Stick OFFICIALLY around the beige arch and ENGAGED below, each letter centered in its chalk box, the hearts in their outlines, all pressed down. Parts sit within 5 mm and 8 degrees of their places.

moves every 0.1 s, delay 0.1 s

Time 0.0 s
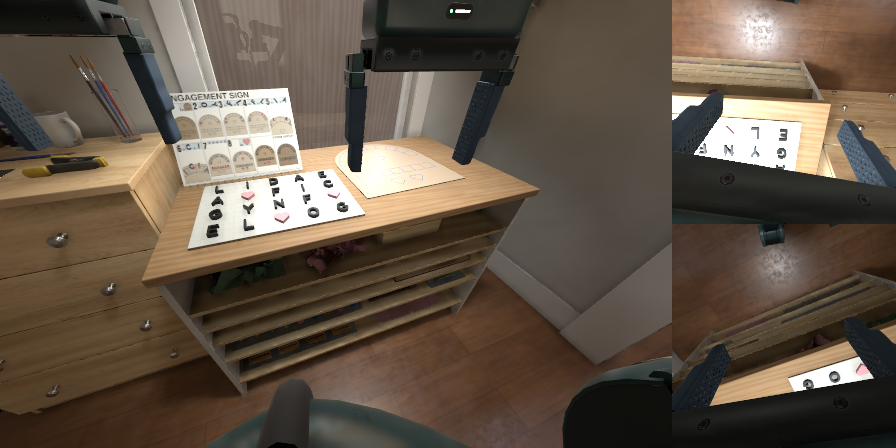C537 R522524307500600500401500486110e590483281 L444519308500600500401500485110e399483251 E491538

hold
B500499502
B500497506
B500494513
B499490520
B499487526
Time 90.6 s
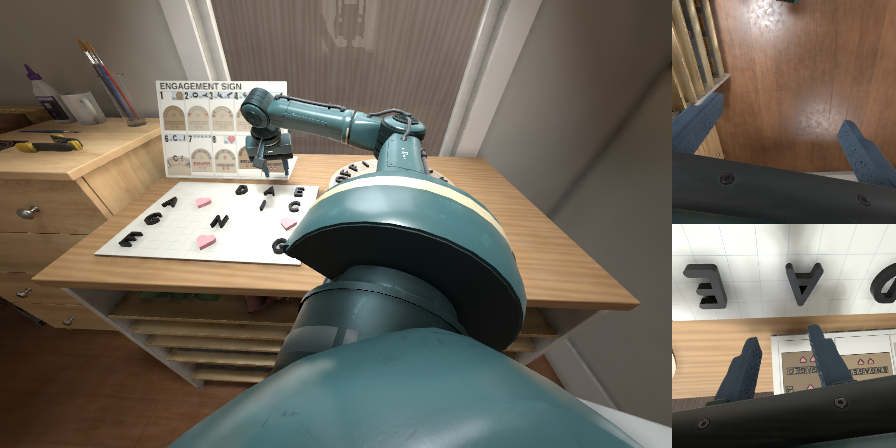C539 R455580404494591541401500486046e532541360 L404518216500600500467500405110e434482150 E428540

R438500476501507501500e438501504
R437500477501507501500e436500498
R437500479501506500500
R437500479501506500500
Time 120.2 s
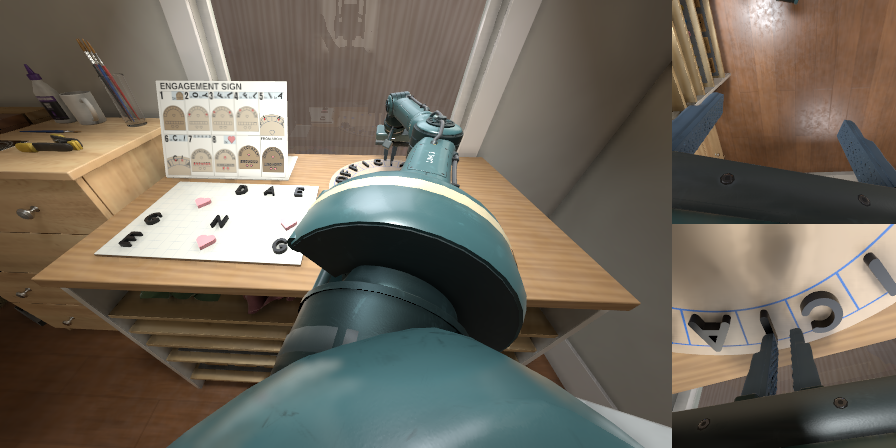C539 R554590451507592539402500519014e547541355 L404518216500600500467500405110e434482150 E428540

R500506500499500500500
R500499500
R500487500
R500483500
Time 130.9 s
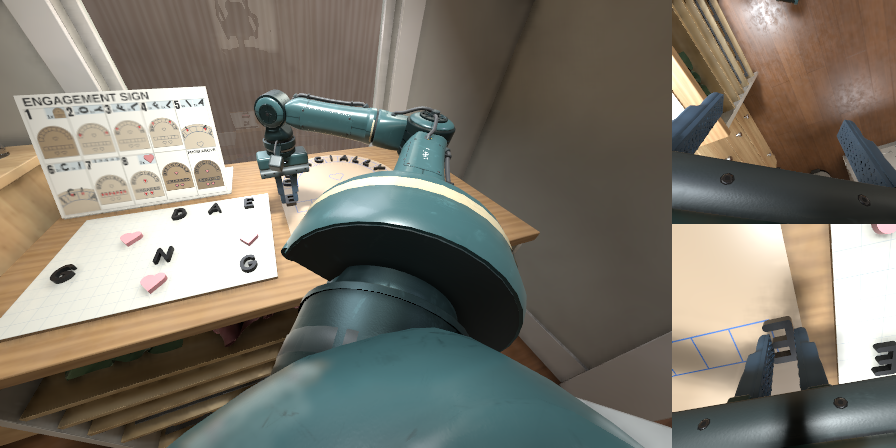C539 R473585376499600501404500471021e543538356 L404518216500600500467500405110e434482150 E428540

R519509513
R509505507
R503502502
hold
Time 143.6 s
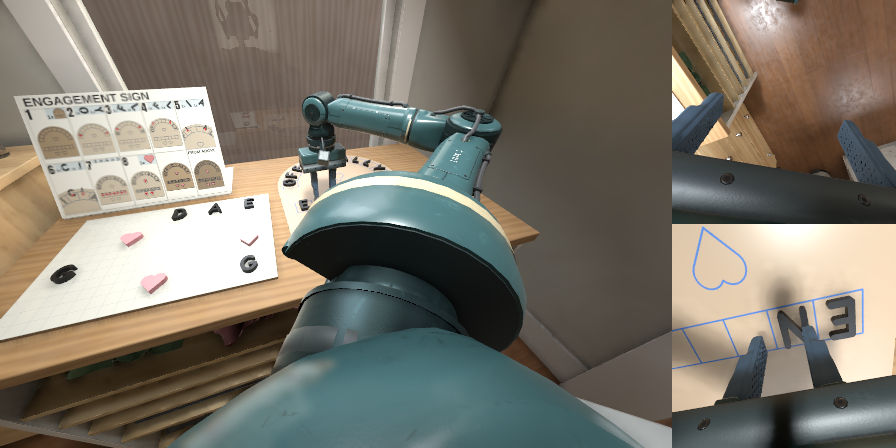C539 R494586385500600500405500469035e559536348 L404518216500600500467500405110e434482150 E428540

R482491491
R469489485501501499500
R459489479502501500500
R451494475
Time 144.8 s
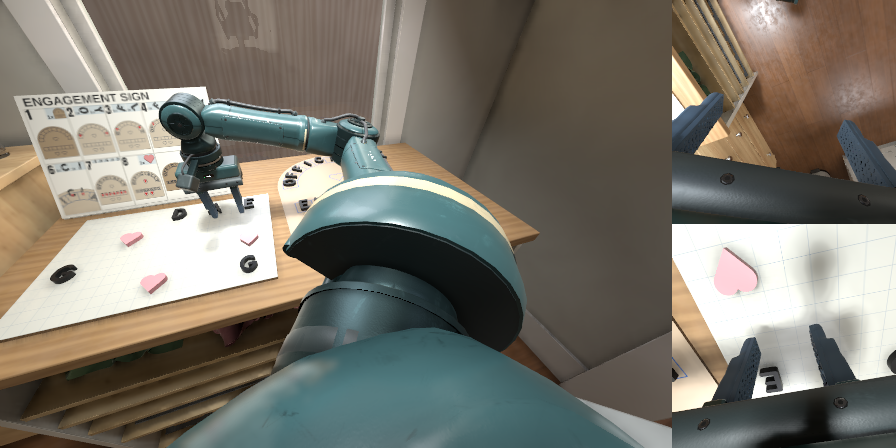C539 R434581356498600509404501471048e511543362 L404518216500600500467500405110e434482150 E428540

R444500471503501501500
R443501471503500501500
R443501471503500501500
R443500471502501502500
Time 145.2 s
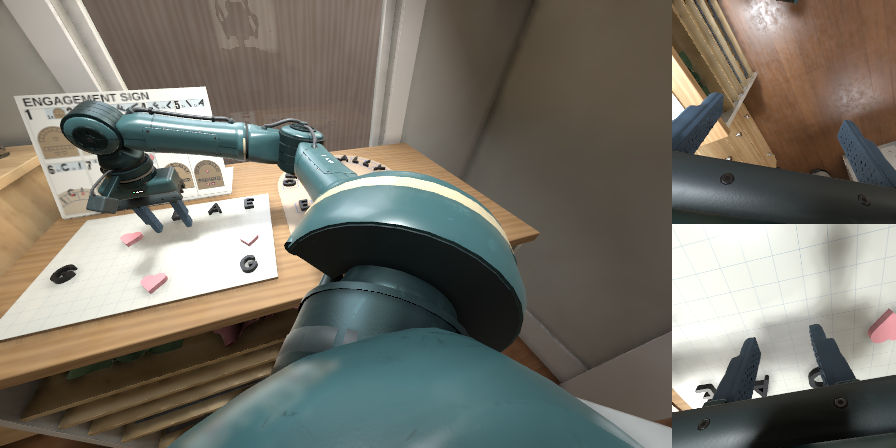C539 R409581344497599513404501472048e484544357 L404518216500600500467500405110e434482150 E428540

R443500471502501502500
R444502471503500501500
R444503472503500501500e452492454
R449506474e459492450
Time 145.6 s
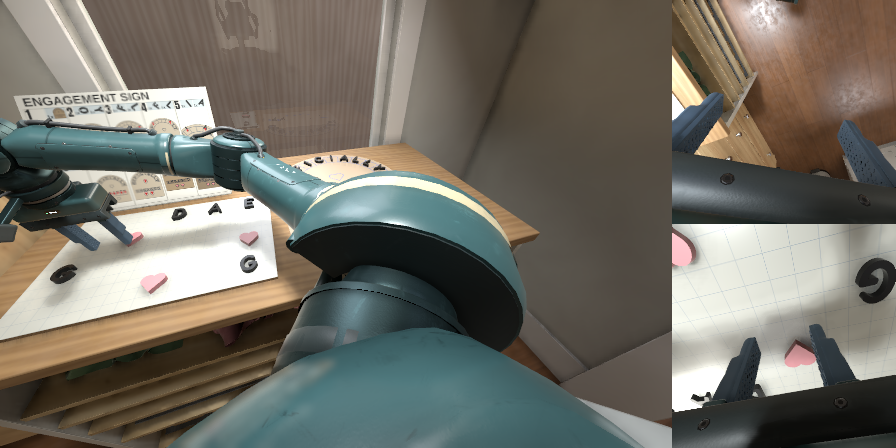C539 R384581331497599517404501474048e461542341 L404518216500600500467500405110e434482150 E428540

R456508478e464494449
R467508484501500501500
R478506490
R489504496
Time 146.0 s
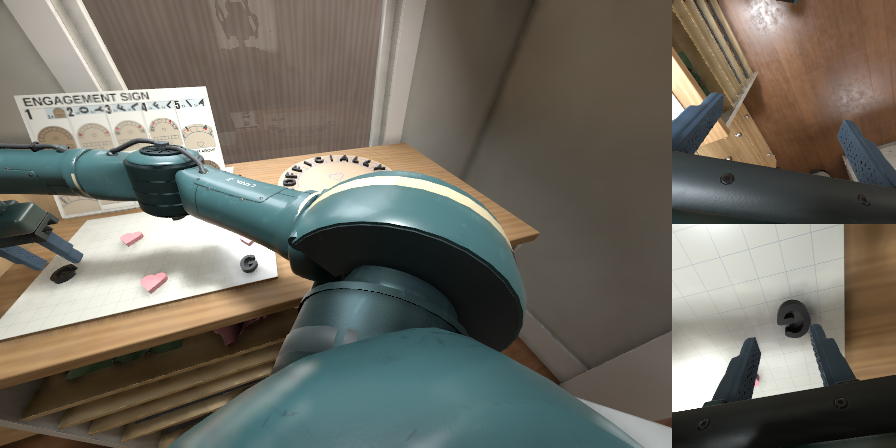C539 R367584323496598519403501474048e445539320 L404518216500600500467500405110e434482150 E428540

R496502500
hold
hold
R500505500500499501500
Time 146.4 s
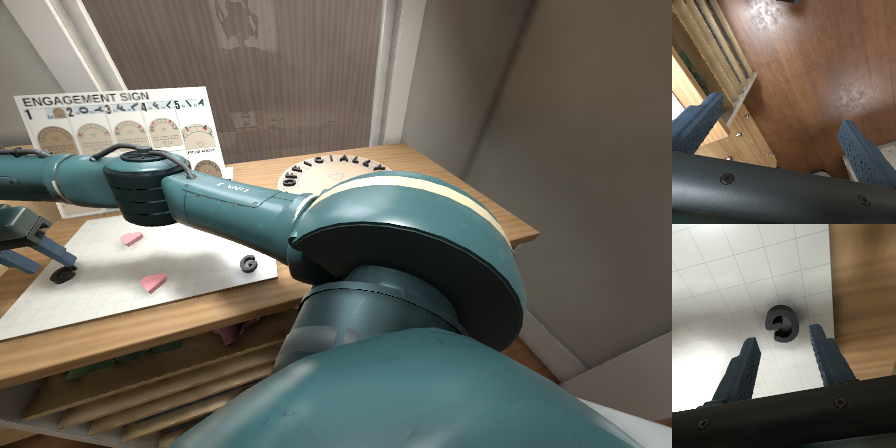C539 R365585322496598519403501474048e442539315 L404518216500600500467500405110e434482150 E428540

R501511500500498501500
R501514500
R500514500
R500509500
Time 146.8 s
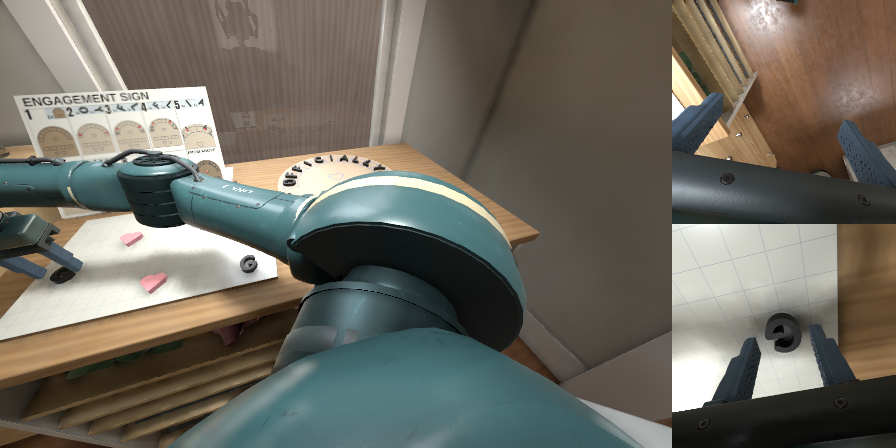C539 R365589322494598519404500472048e443541317 L404518216500600500467500405110e434482150 E428540

hold
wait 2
R499500500500500500460
R500500500500500500460
R500499500500500500460
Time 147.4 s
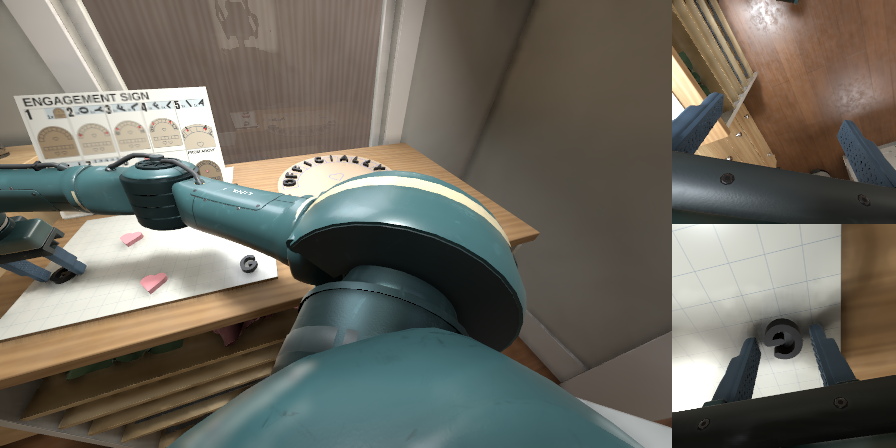C539 R365591322494598519404500472048e443543317 L404518216500600500467500405110e434482150 E428540

R500500500500500500462
hold
hold
R501496501
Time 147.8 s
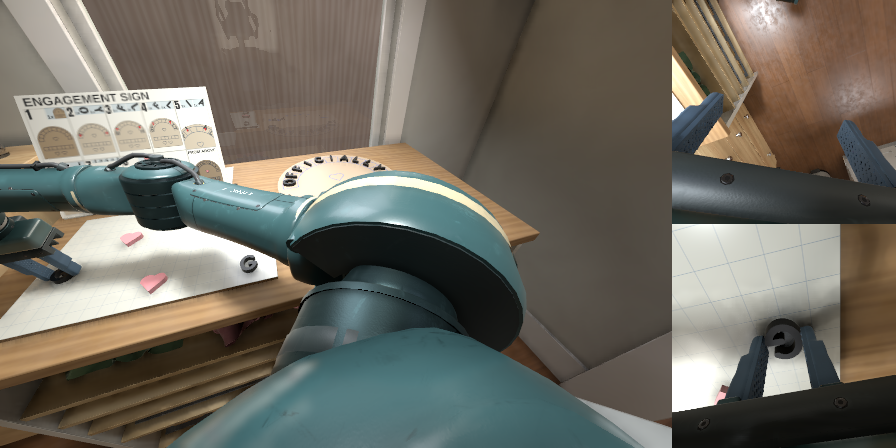C539 R365591322494598519404500472033e443543317 L404518216500600500467500405110e434482150 E428540

R503490502
R510483505
R522479511
R535481519500500500500
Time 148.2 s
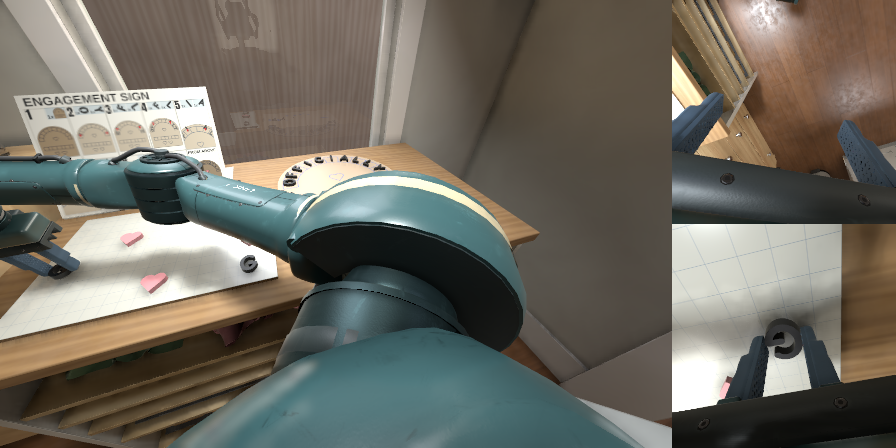C539 R367587323494598519404500472033e445541321 L404518216500600500467500405110e434482150 E428540

R547489525e538500553
R555496528e546502552
R558499530500499499500
R559500530
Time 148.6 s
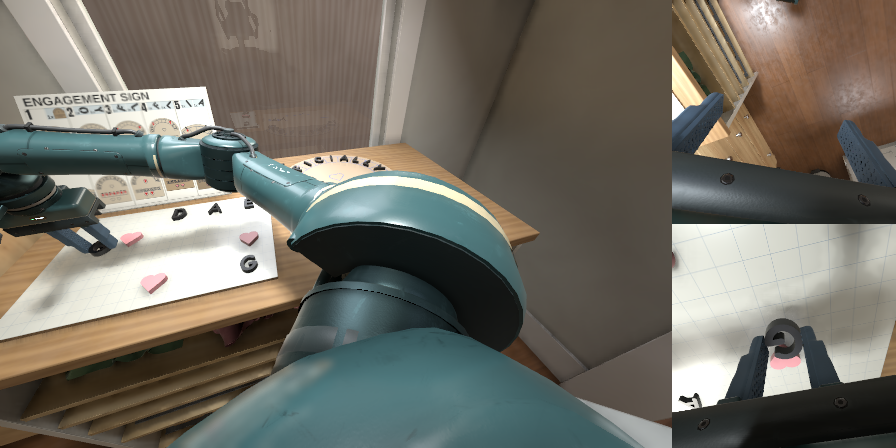C539 R386581333493598519404499472033e461541342 L404518216500600500467500405110e434482150 E428540

R559501530
R559500530
R559501530
R559500530
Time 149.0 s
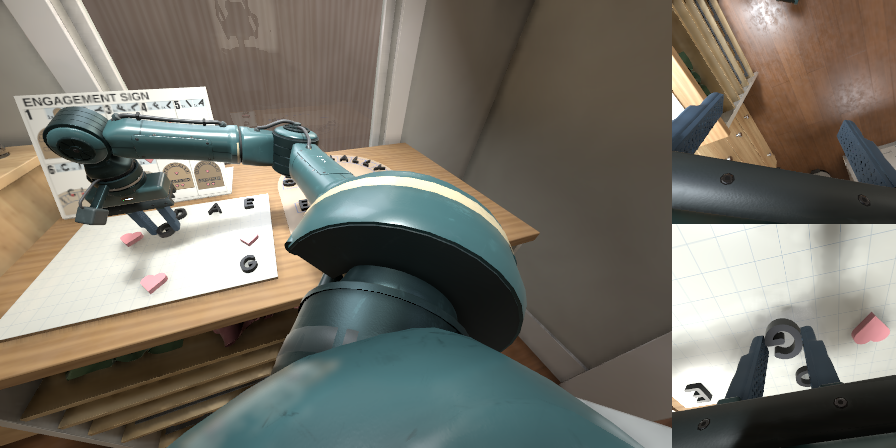C539 R412581345493598519404499471033e485544357 L404518216500600500467500405110e434482150 E428540

R559501530500499499500
R559501530
R559501530
R558500529
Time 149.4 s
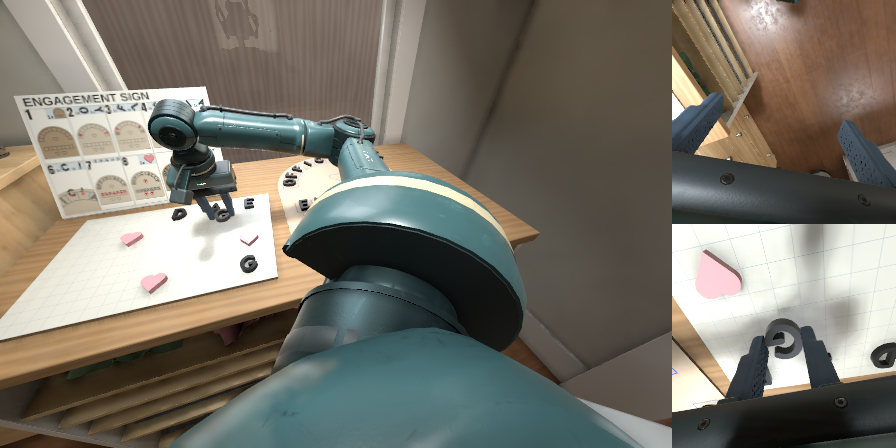C539 R437582358493598520405500470033e513543362 L404518216500600500467500405110e434482150 E428540

R558500529499499499500
R558500529
R558500530e558494480
R558500529e553496475
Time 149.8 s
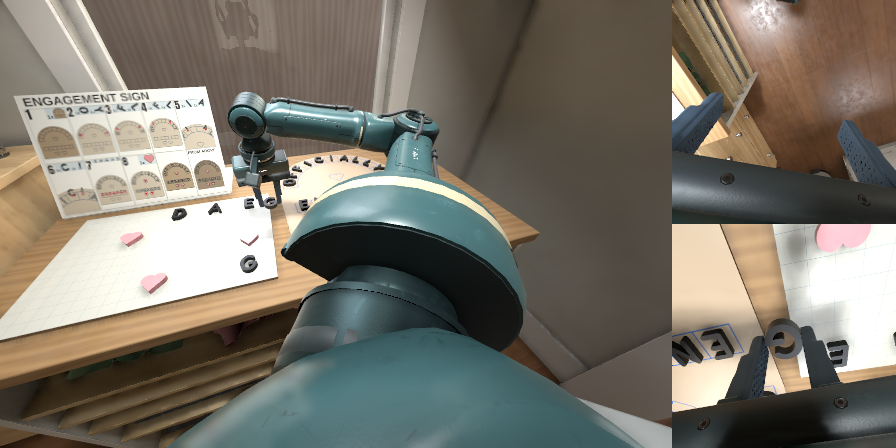C539 R463582370493598519405500469033e541539357 L404518216500600500467500405110e434482150 E428540

R557502529
R554505528
R549509525
R540511519500499500500
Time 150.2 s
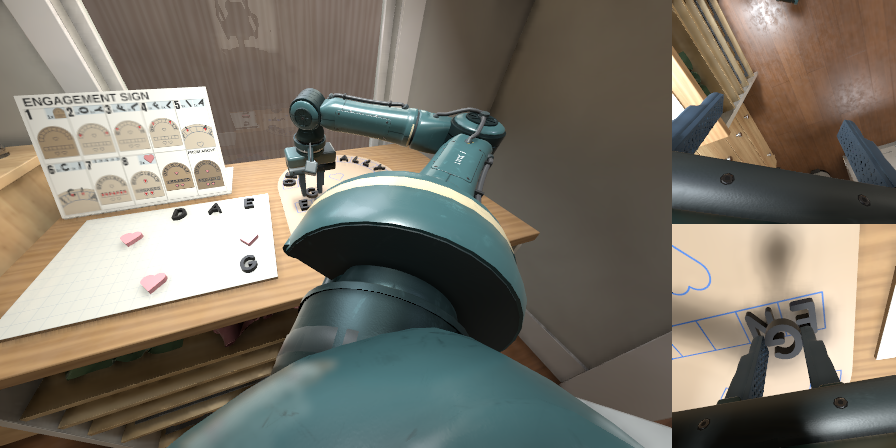C539 R485582381493598519405499469033e561537346 L404518216500600500467500405110e434482150 E428540

R528510514
R516507509
R507503504
Re500503500
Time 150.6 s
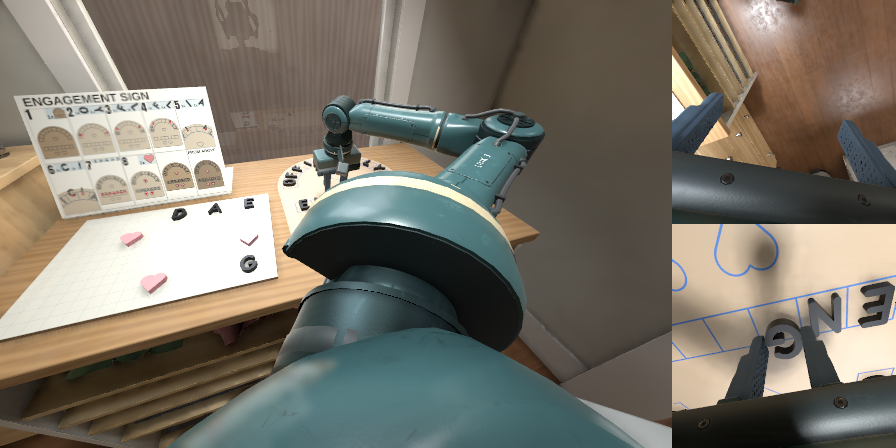C539 R501587389493598519405499468033e569535339 L404518216500600500467500405110e434482150 E428540

hold
hold
R500506499499500499500
R501512498498501499500
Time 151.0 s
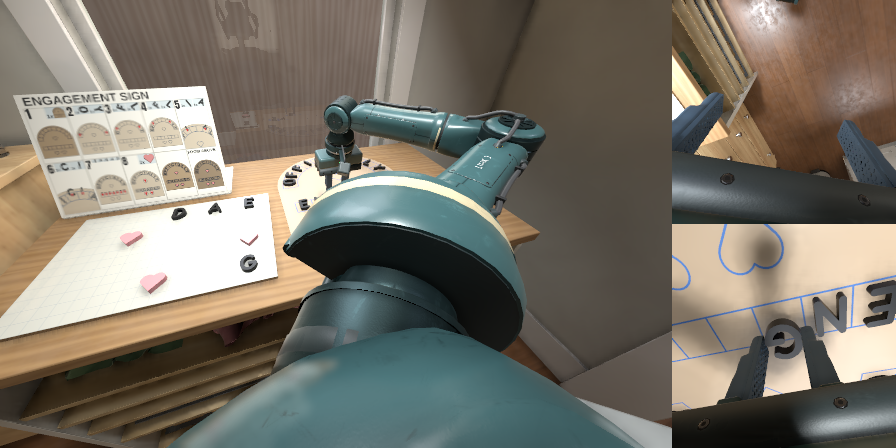C539 R502587389493598519405500468033e569536339 L404518216500600500467500405110e434482150 E428540

R501513499
R500511499500500500500
hold
R500502500
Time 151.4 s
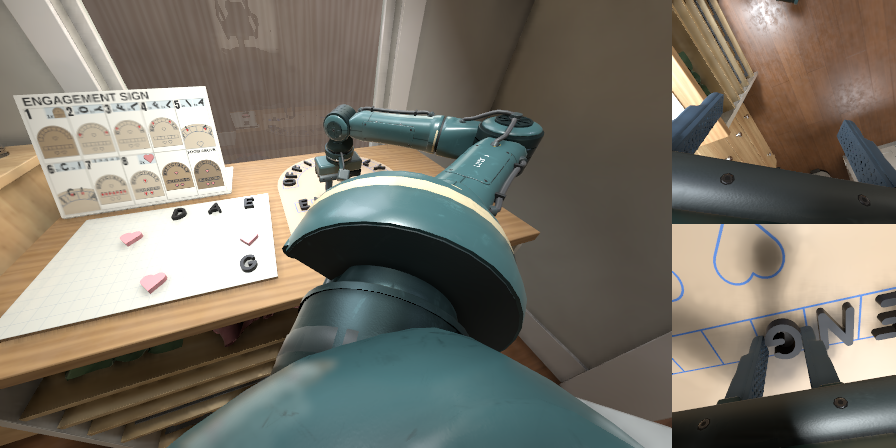C539 R502592388494598518405500469033e569536339 L404518216500600500467500405110e434482150 E428540

hold
hold
R500500500500500500500
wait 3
R500500500500500500510
R500500500500500500506
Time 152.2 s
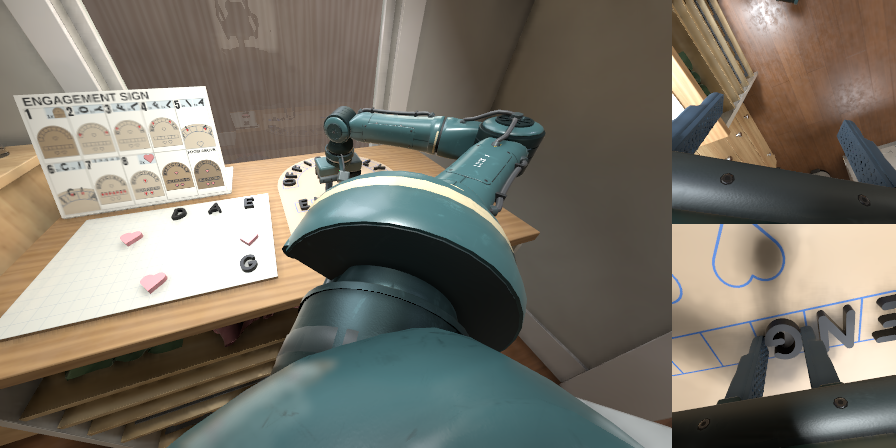C539 R502592388494598518405500469033e569536339 L404518216500600500467500405110e434482150 E428540

hold
hold
R500498500
R500493500
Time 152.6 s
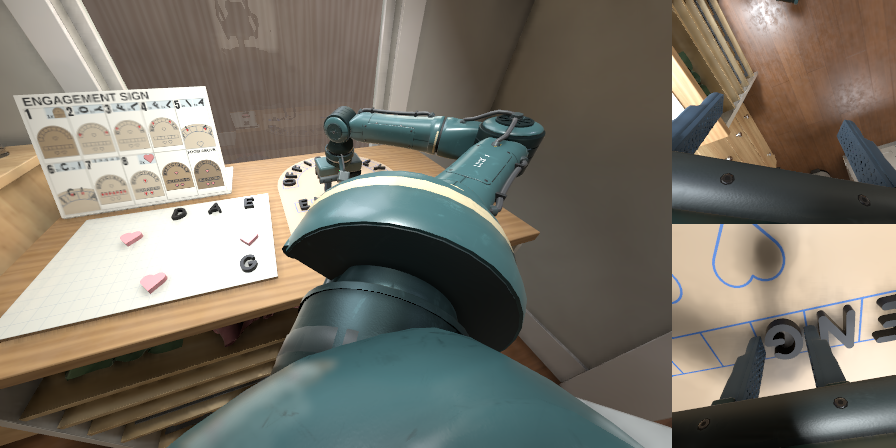C539 R502592388494598518405500469039e569536339 L404518216500600500467500405110e434482150 E428540

R501490502
R504494507
R505499509
R503502506
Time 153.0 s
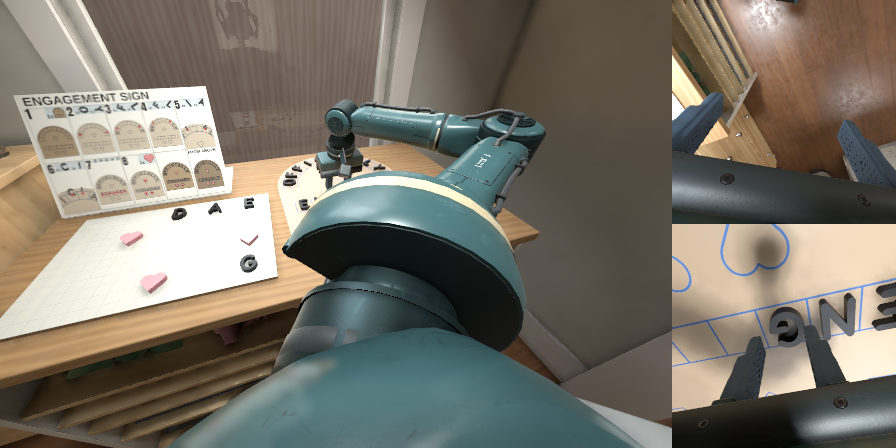C539 R503589390494598518405500469039e569535339 L404518216500600500467500405110e434482150 E428540

R501504502
R501507500
R500507500
R500506500499500499500
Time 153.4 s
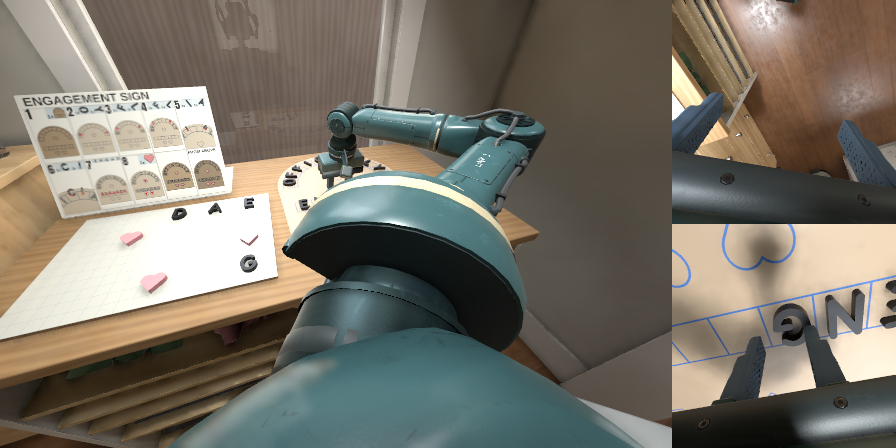C539 R504590392493598519405500469039e569535339 L404518216500600500467500405110e434482150 E428540

R500502500
R501491500
R500483500
R500487500
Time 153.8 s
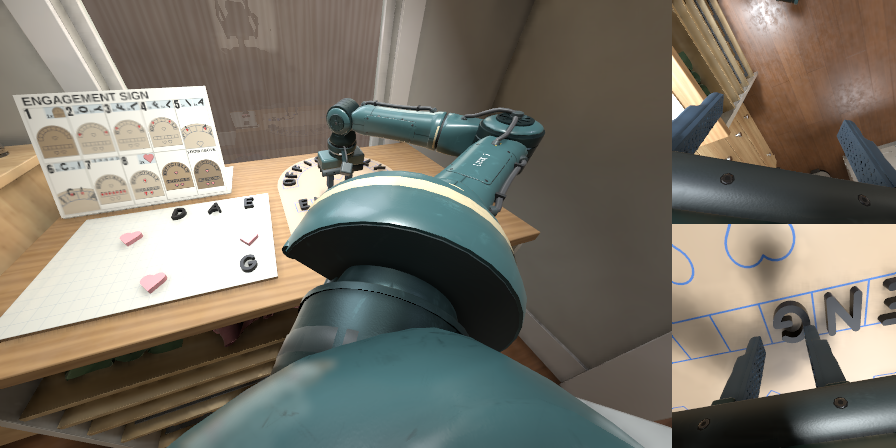C539 R504588391494598517405500469039e569535339 L404518216500600500467500405110e434482150 E428540

hold
R500500500
hold
R497498499500500500508
R489495497
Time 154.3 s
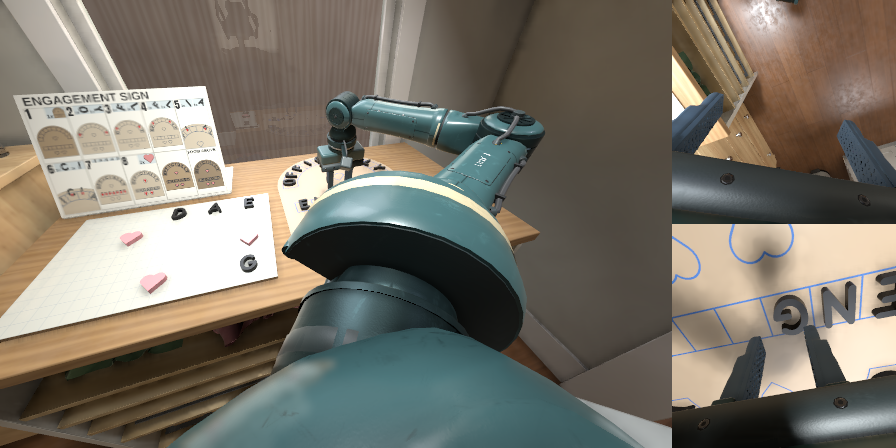C539 R504585391494598518405500469039e569535339 L404518216500600500467500405110e434482150 E428540

R477491495499500500500
R463490492498501500500
R452492489498501499500
R444496487497501499500
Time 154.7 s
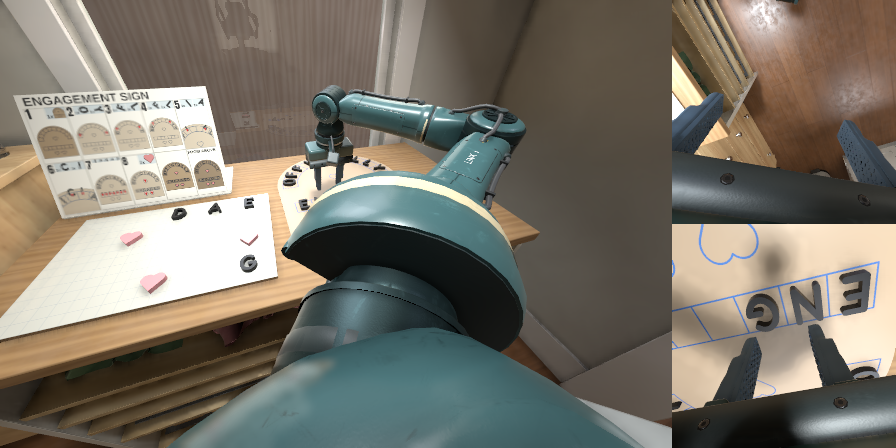C539 R494582389494599516405500469047e562535345 L404518216500600500467500405110e434482150 E428540

R440499486496501499500
R439500486496501499500
R439500485496501499500
R439501485496501499500
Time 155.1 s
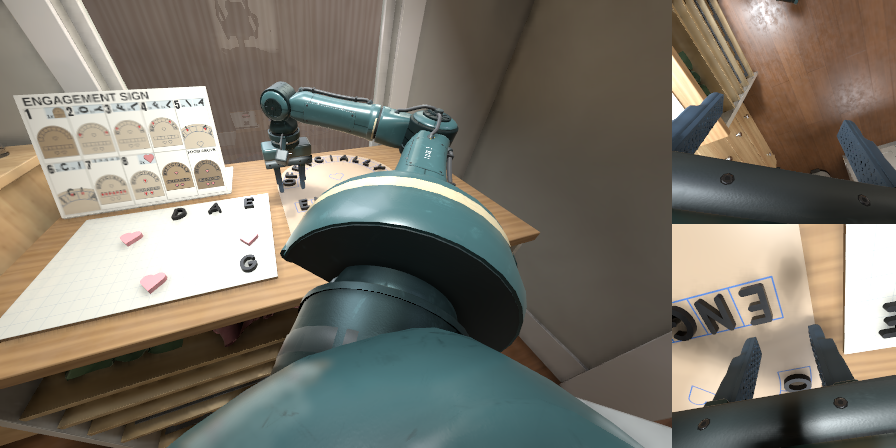C539 R468581384497599510404500471047e541539357 L404518216500600500467500405110e434482150 E428540

R438501485496501499500e438509511
R438502485496501499500e436505505
R441504486497501499500
R448508488498501499500
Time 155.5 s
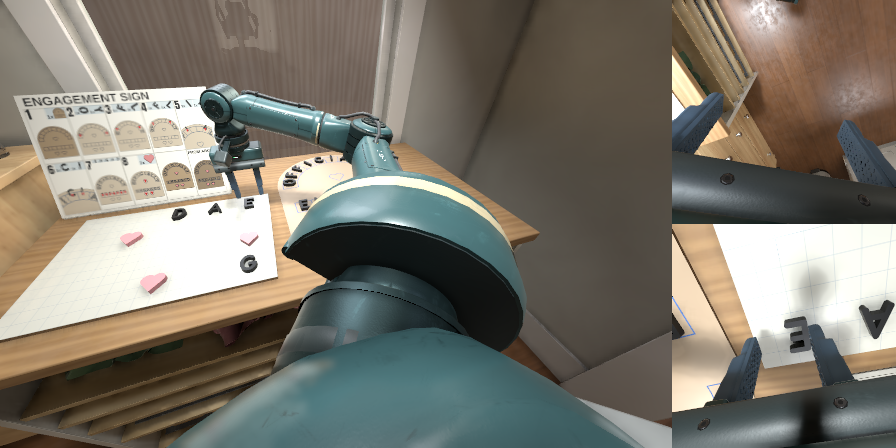C539 R441582377499600504404500472047e514543362 L404518216500600500467500405110e434482150 E428540

R457510490498501500500
R469510493
R481507496
R491503498
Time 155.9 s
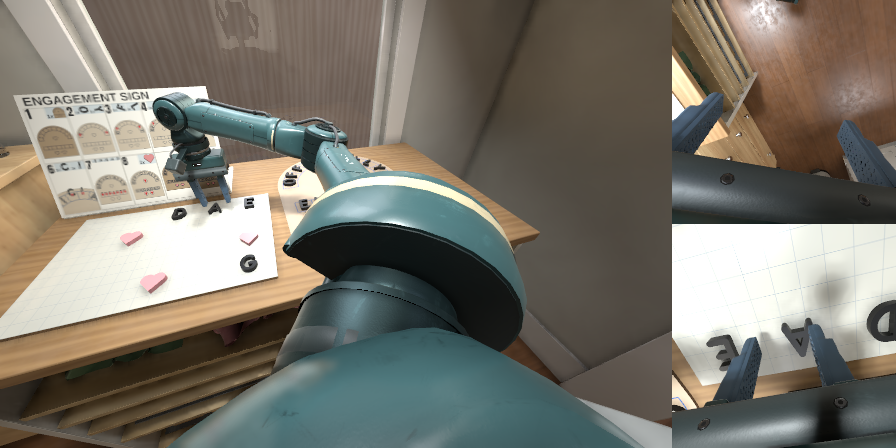C539 R422585373500600500403500474047e495545360 L404518216500600500467500405110e434482150 E428540

R498501500
R501500501500500500500
hold
R500502500
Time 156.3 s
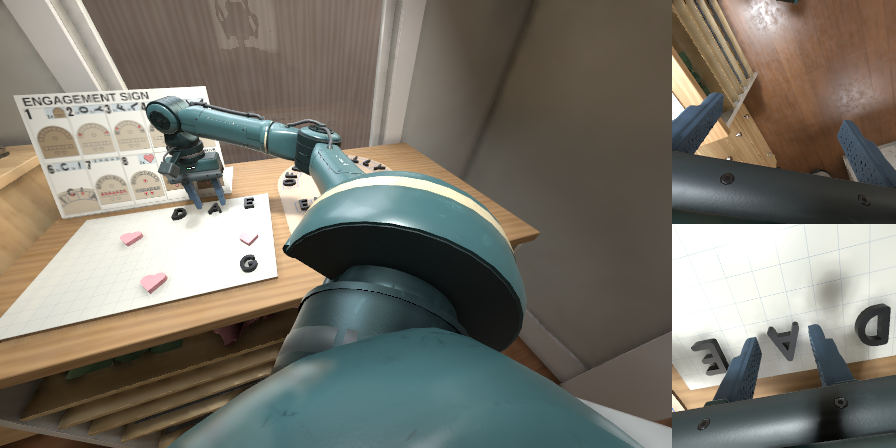C539 R420586373500600501404500474047e493545359 L404518216500600500467500405110e434482150 E428540

R500506501499500500500
R501510501
R500512500
R500511500
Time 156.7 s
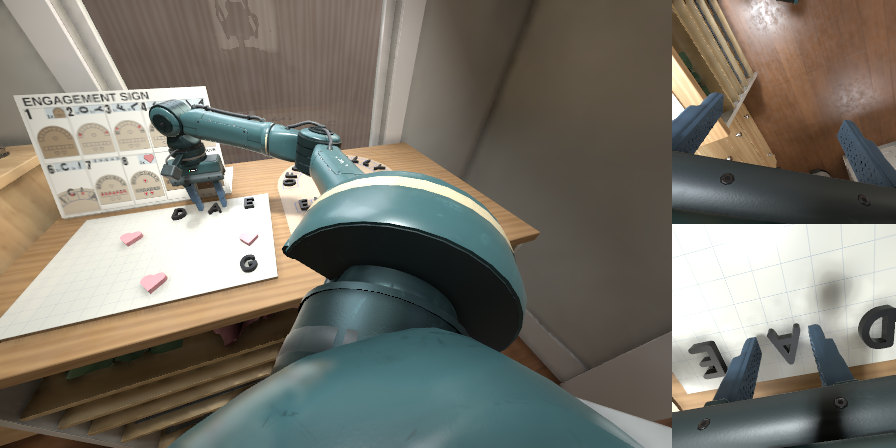C539 R420588373500600500404500474047e493546359 L404518216500600500467500405110e434482150 E428540

R500506500
hold
hold
R500500500500501500460
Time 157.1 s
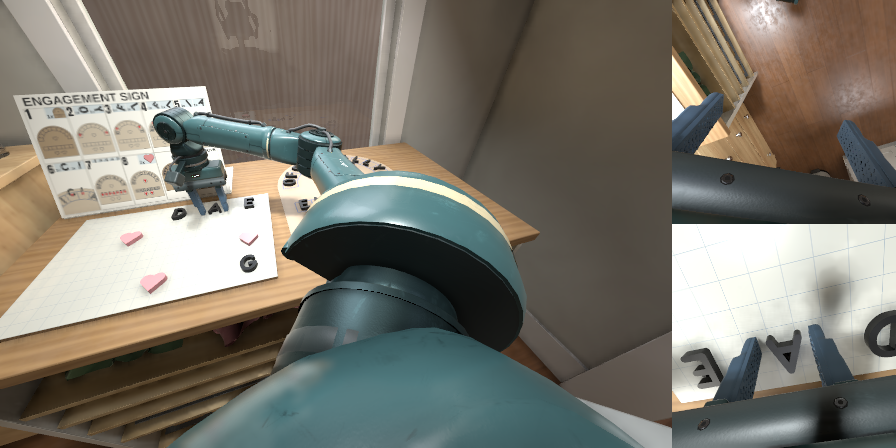C539 R420591373500600500404500474047e493547359 L404518216500600500467500405110e434482150 E428540

R500500500500501500460
R500500500500500500460
R500500500500499500465
hold
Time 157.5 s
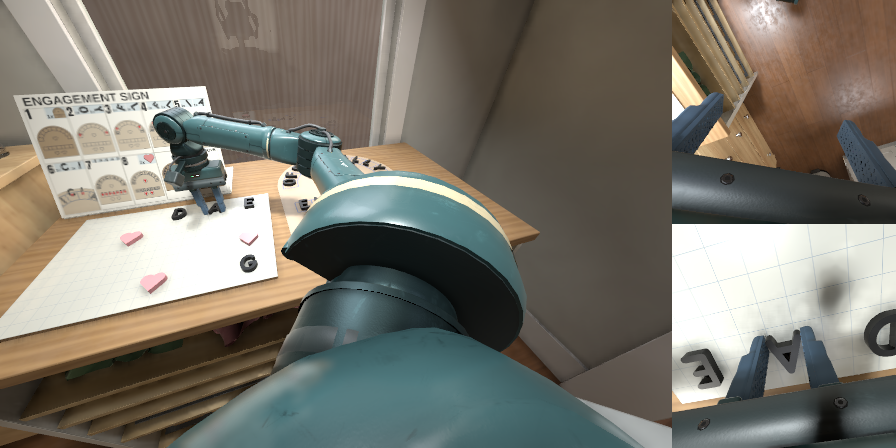C539 R420591373500600500403500474032e493547359 L404518216500600500467500405110e434482150 E428540

R500500500500500500500
R501497500
R502491501
R508484502
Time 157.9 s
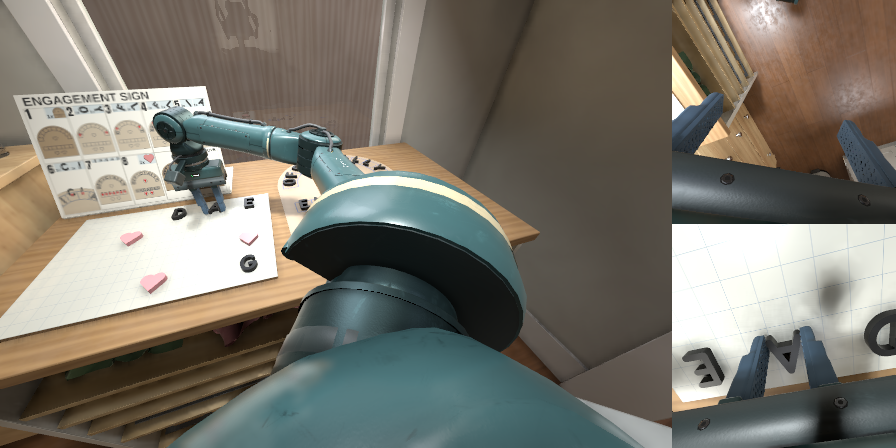C539 R421590373500600500403500474031e493547359 L404518216500600500467500405110e434482150 E428540

R521478504
R536478506
R551485509
R561493511500499500500
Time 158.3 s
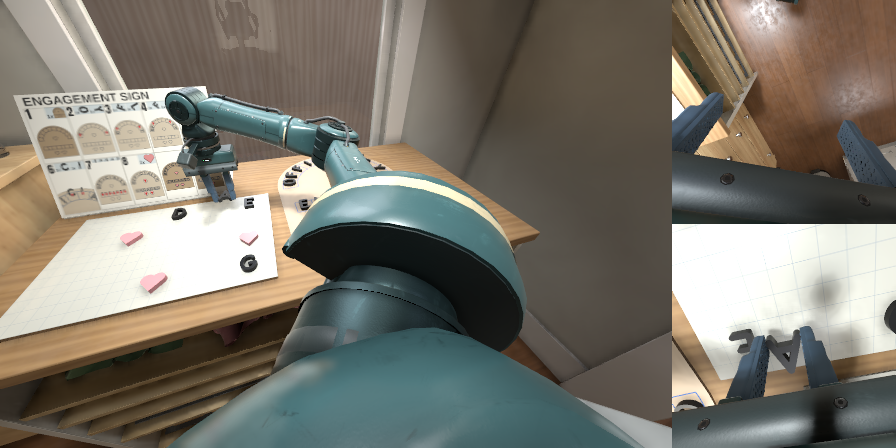C539 R432582375499600500403499474031e501544361 L404518216500600500467500405110e434482150 E428540

R565498512
R566500511499499499500
R566500511499498499500
R566500512
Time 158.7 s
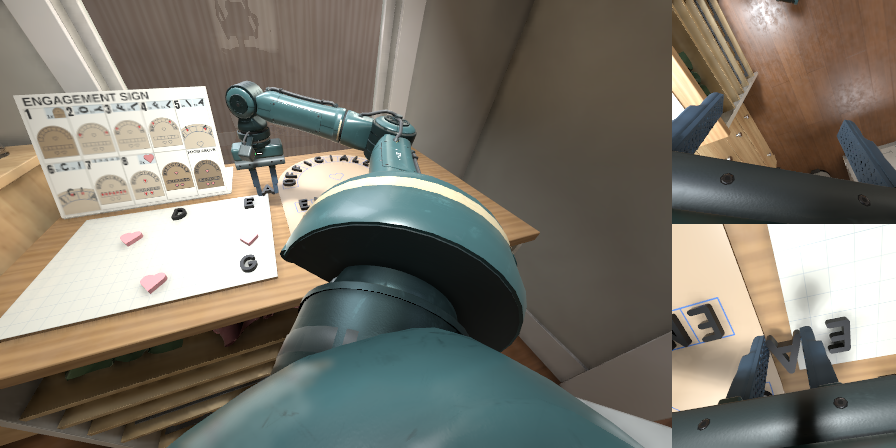C539 R460581379499600500404499472031e528541361 L404518216500600500467500405110e434482150 E428540

R566500512e555491480
R566501511500499499500
R565502511
R562505511499499499500
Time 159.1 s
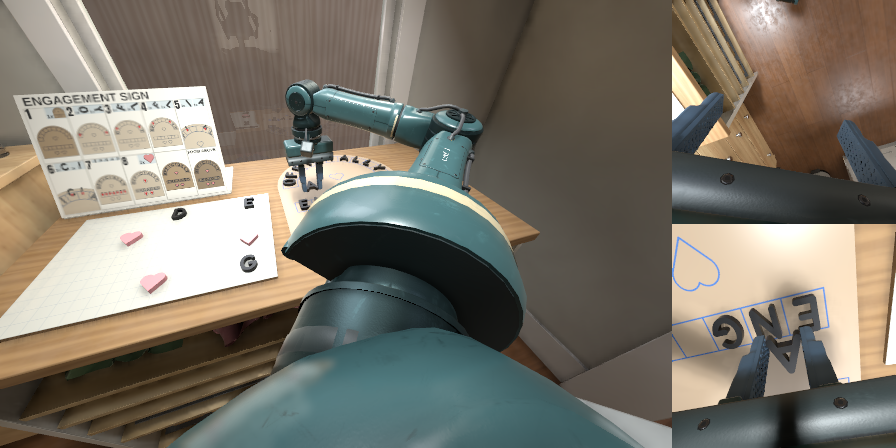C539 R489581384499600500404500471031e553537352 L404518216500600500467500405110e434482150 E428540

R555510510499499500500e533497474
R545513508500499500500e524500479
R532512506
R520508504
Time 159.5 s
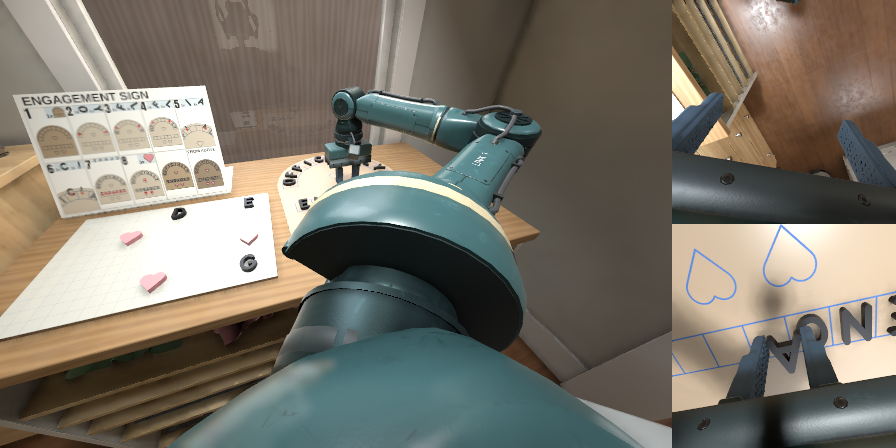C539 R511585388499600500405499469031e568535340 L404517216500600500467500405110e434482150 E428540

R509504502
hold
hold
hold
hold
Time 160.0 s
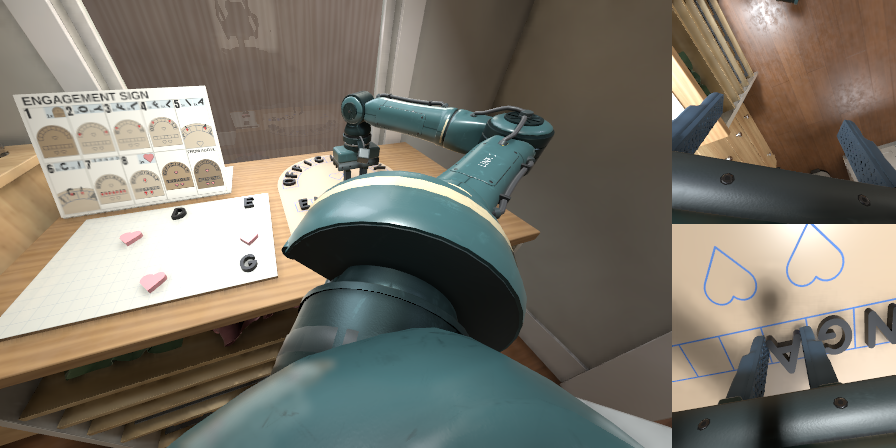C539 R515587388500600500405500469031e570534338 L404517216500600500467500405110e434482150 E428540

R499506501
R499512501
R499513501
R500511500
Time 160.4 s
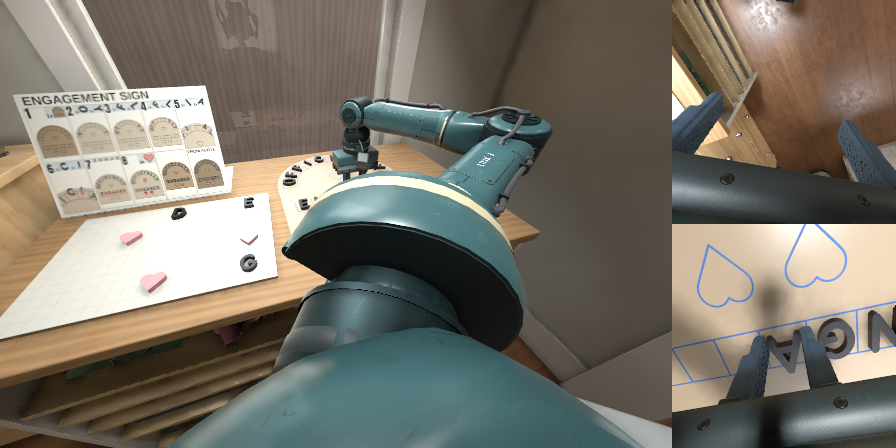C539 R515590389500600500405500469031e570534338 L404517216500600500467500405110e434482150 E428540

R500506500
hold
hold
R500501500500500500510
R500501500500500500505
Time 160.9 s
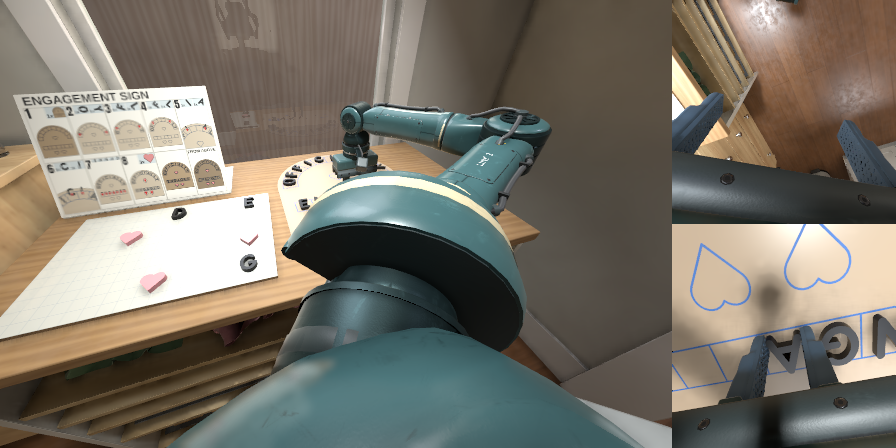C539 R515592389500600500405500469031e570534338 L404517216500600500467500405110e434482150 E428540

hold
hold
R500497500
R500491500
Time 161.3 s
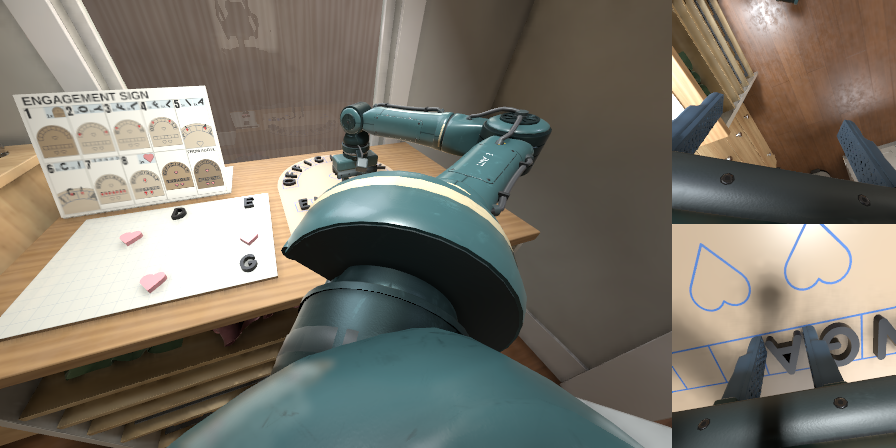C539 R515592389500600500405500469036e570535338 L404517216500600500467500405110e434482150 E428540

R503490504
R508495510
R509500510
R505503505
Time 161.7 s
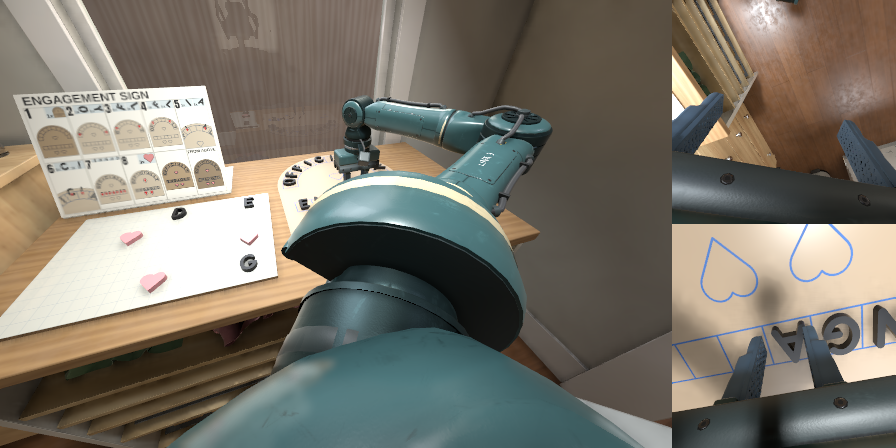C539 R516589391500600500405500469036e570534338 L404517216500600500467500405110e434482150 E428540

R501505501
R500507500
R500506500
hold
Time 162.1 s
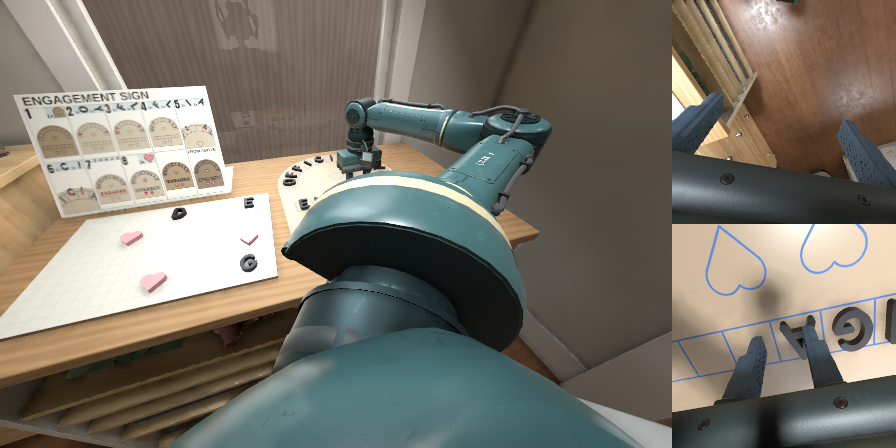C539 R518590392499600501405500469036e570534338 L404517216500600500467500405110e434482150 E428540

R500500500
R500489500
R500483500e499500501
Re499501501
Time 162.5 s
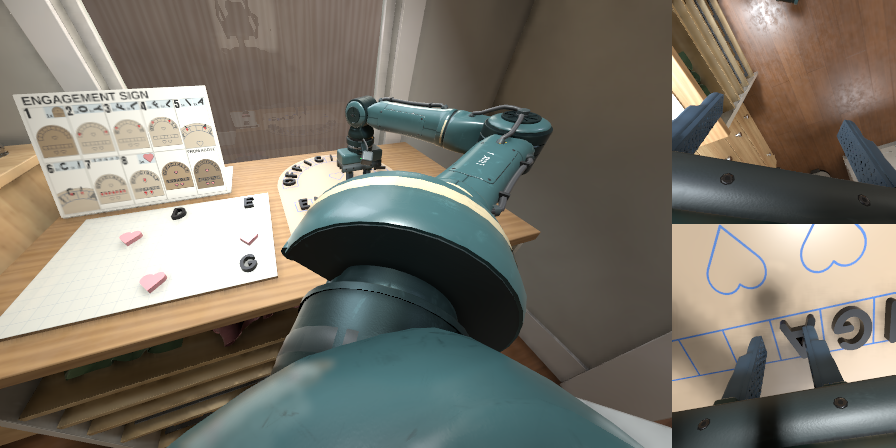C539 R518589392500600500405500469036e570534338 L404517216500600500467500405110e434482150 E428540

R500497500
hold
hold
R494495493500500500512
